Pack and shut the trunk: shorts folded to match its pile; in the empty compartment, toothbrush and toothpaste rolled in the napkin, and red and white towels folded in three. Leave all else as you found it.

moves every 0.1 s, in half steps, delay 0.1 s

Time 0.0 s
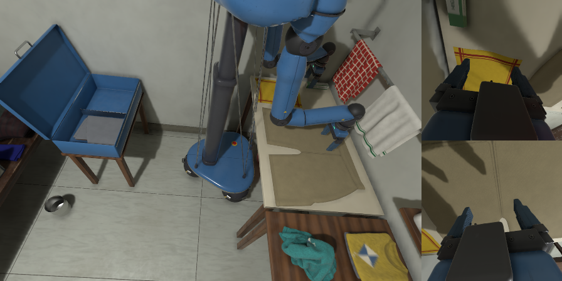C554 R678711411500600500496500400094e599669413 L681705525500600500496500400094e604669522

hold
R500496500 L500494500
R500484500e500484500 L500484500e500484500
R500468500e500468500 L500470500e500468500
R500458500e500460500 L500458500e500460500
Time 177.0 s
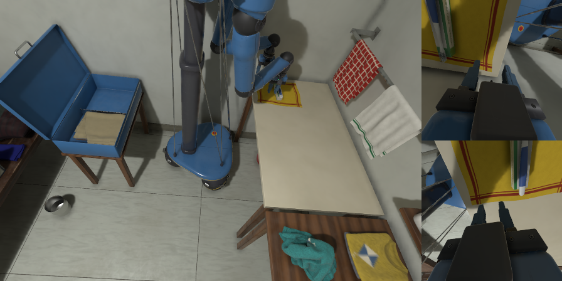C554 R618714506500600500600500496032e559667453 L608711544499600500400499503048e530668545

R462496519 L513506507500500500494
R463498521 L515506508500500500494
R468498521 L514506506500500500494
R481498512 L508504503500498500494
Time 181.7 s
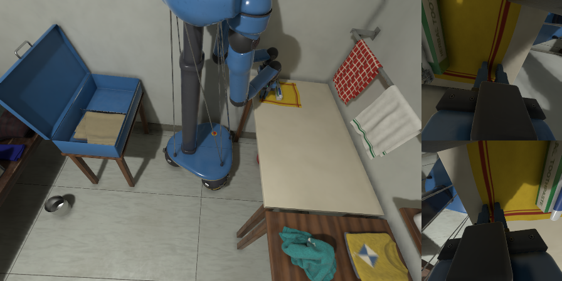C554 R612732511500600500600500496000e557683454 L614732545500600500400500504021e535686545

R504506498 L504504500500500500490
L501504502500500500490
L501504502500500500493
L500504500500500500494
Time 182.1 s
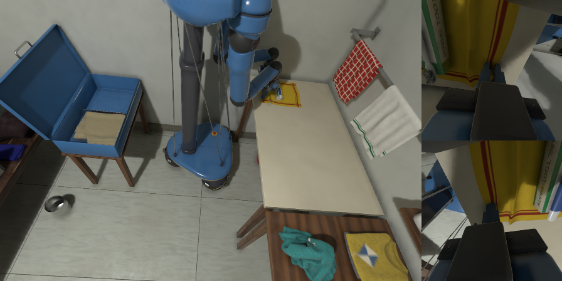C554 R612732511500600500600500496000e557683454 L614732545500600500400500504011e536686545

L500504500500500500494
L502504499500500500494
hold
hold
hold
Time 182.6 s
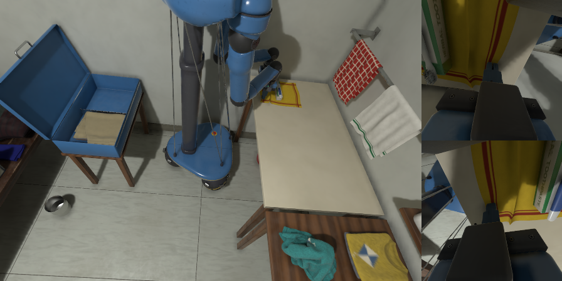C554 R612732511500600500600500496000e557683454 L614732545500600500400500504001e536686545

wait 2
R493506499 L494504501
R486504498 L486504503
R481504498 L482504500
R482504500 L480504501
R482504500 L480504501
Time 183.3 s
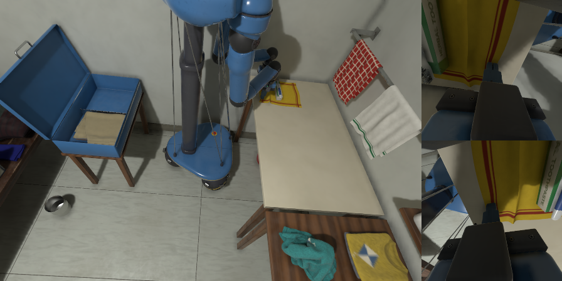C554 R610732511500600500600500496000e556684452 L612732545500600500400500504001e532685545

R482504500 L483502502
R488504499 L489502501
hold
hold
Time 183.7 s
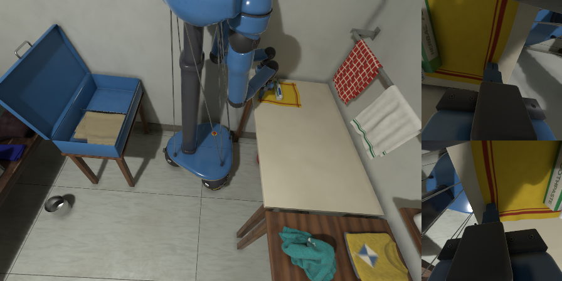C554 R607732511500600500600500496000e554684452 L609732546500600500400500504001e530685545

R497496499500498500540 L498496501500500500540
R500490500500498500540 L500488500500500500540
R507490501500500500540 L506490499500500500540
R513496500500500500540 L514496497500500500540
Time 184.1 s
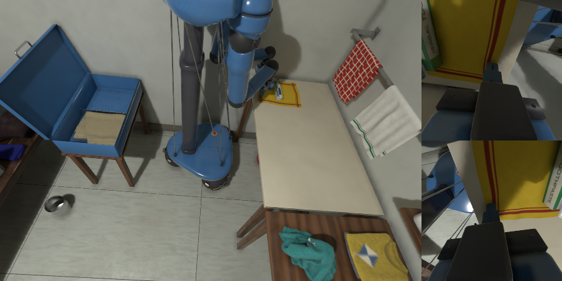C554 R607731511500600500600500497012e555684452 L610731546500600500400500504016e531685545

R515500499500500500533 L517500498500500500528
R515500499 L516500501
R511500499 L509500500
hold
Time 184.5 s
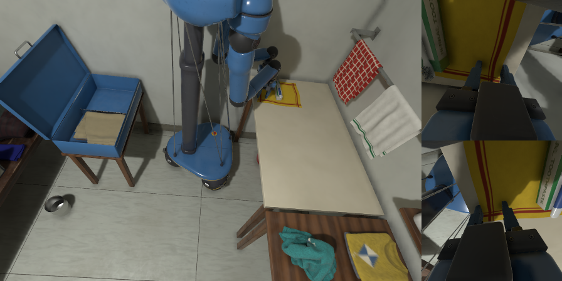C554 R610731511500600500600500497045e556684453 L613731546500600500400500504044e534685545

hold
hold
hold
hold
R503504501 L503504501
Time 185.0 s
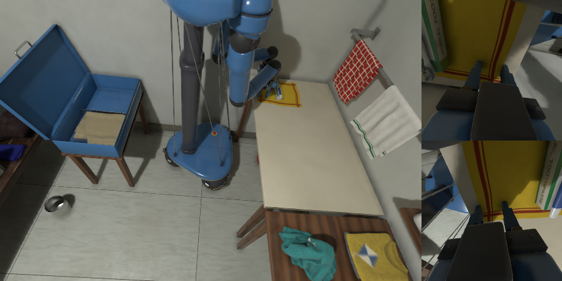C554 R610731511500600500600500497045e556684453 L613731545500600500400500504044e534685545

R503508501 L503508501
R502510499 L502510499
R502510499 L502510499
R502506499
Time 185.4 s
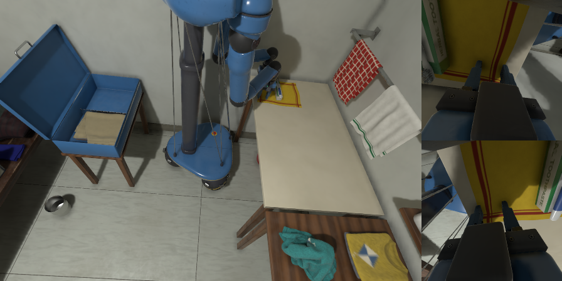C554 R611732511500600500600500497045e557683453 L613732546500600500400500504044e534685545

R502506499500500500497
R502506499500500500496
R502506499500500500509
hold
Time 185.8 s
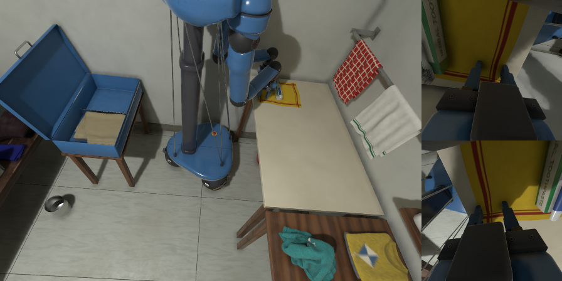C554 R611732511500600500600500497041e557683453 L613732546500600500400500504044e534685545

hold
hold
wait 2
R500506500500500500497 L503504501500500500497
R502506499 L504504500
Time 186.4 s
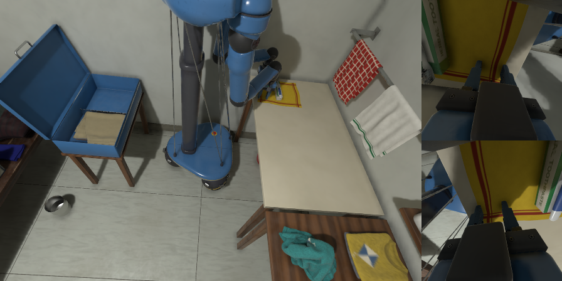C554 R611732511500600500600500497044e557683453 L613732546500600500400500504044e535686545

R504506498
R504506500 L504504500
R504506500500500500497 L504504500
R504506498 L504504500
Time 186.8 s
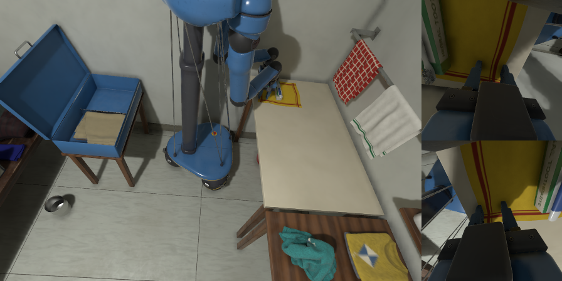C554 R612732511500600500600500497038e557683454 L614732545500600500400500504044e535686545

R504506498500500500497 L504504500
R505506497 L506504499
R505506497498502501497 L506504499500500500497
R504506498 L504504500
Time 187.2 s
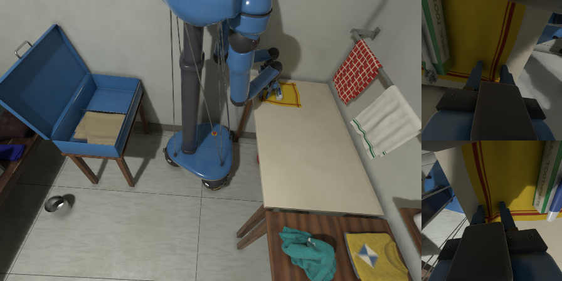C554 R613732511500600500600500497032e558683454 L615732545500600500400500504038e536686545

R504506498500500500497 L504504500500500500497
R504506498 L504504500
R504506498500500500497 L504504500500500500497
R505506497 L504504500
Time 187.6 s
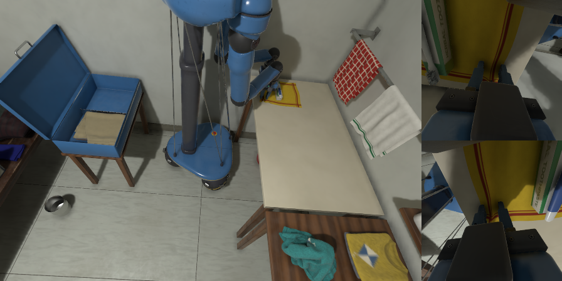C554 R613732511500600500600500497026e558683454 L616732545500600500400500504032e537686545

R505506497500500500497 L504504500500500500497
R504506500 L504504500
R504506500500500500497 L504504500500500500497
hold
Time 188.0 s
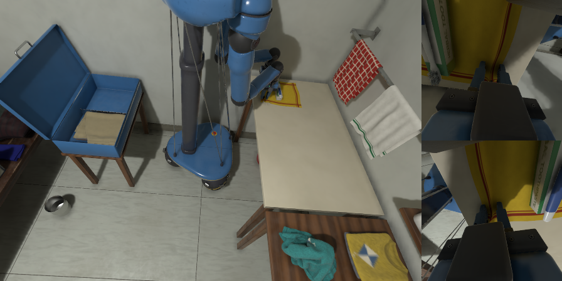C554 R614732511500600500600500497021e559683454 L616732545500600500400500504027e538686545

R504506498500500500497 L505504502500500500497
R504506498
R504506498500500500497 L503504501500498500497
hold
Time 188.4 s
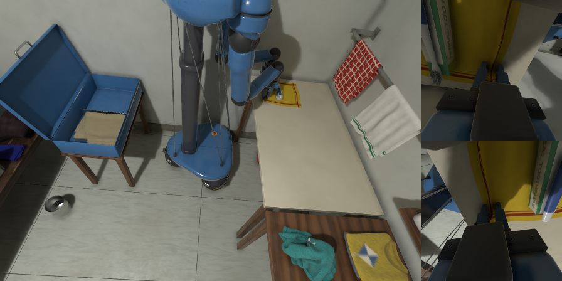C554 R615732511500600501600500497015e559683454 L617732545500600500400500504021e538686545

R502506499499500498497 L502504499500500500497
hold
R500506500500500500497 L501504502500500500497
hold
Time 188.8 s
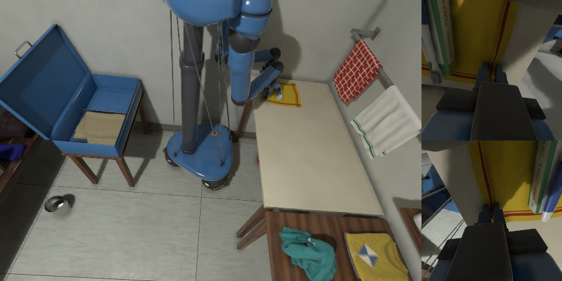C554 R615732511500600500600500497010e559683454 L617732545500600500400500503015e538686545

R502506499500500500497 L500504500500500500497
hold
R500506500500500500497 L500504500500500500497
hold
